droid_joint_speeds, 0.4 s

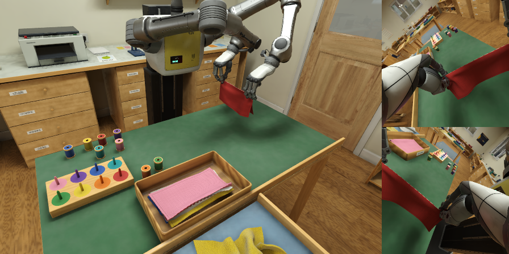R joints 114 0 -90 91 -62 103 16, 311 129 946, 0 -1 -100, 1 -100 1, 0, tips 17 40 133, 26 53 135, 3 48 133, -11 50 131. L joints 123 60 -147 116 6 26 74, 522 134 946, -1 0 -100, -1 100 0, 0, tips 20 -56 129, 24 -68 135, 5 -54 136, -11 -55 131. Torso joints 645. Base. Camera 1138 -605 1360, -70 46 -55, 54 84 4

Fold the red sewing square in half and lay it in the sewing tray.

[0.01, -0.02, 0.00, -0.03, 0.00, 0.01, -0.01, 1.00, 0.000, 0.000, 0.000, 0.000, 0.000, 0.000, 0.000, 0.000, 0.000, 0.000, 0.000, 0.000, 0.00, 0.02, 0.00, 0.00, -0.01, 0.01, -0.01, 1.00, 0.000, 0.000, 0.000, 0.000, 0.000, 0.000, 0.000, 0.000, 0.000, 0.000, 0.000, 0.000, 0.000, 0.011, -0.250, 0.002]
